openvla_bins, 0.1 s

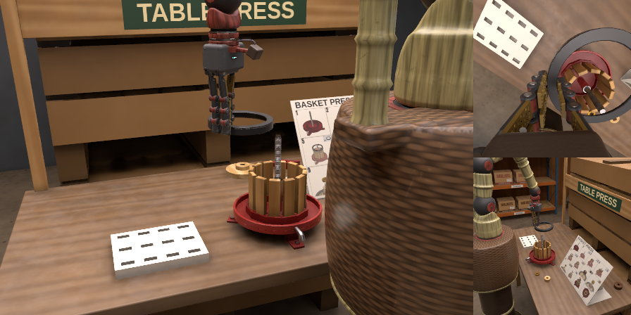R -27 -76 986, 0 94 33, 53 -28 80, 15. Base. Camera 526, -2 -95 -32

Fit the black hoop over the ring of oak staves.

145 132 126 128 128 128 1 128 128 128
